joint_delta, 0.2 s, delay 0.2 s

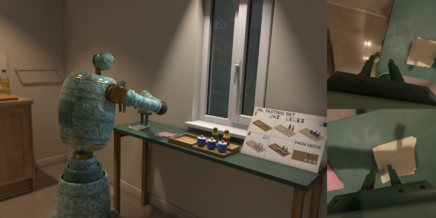R joints 83 20 -74 98 115 -122 -65, 496 -52 828, -2 3 -100, -1 100 4, 34. L joints 91 44 -73 115 129 -125 113, 472 186 890, 0 0 -100, 0 -100 0, 40. Torso joints 217. Base. Camera -967 -1615 1314, 72 67 -17, 69 -73 3

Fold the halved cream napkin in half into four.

R439510520497425539440500 B500500500
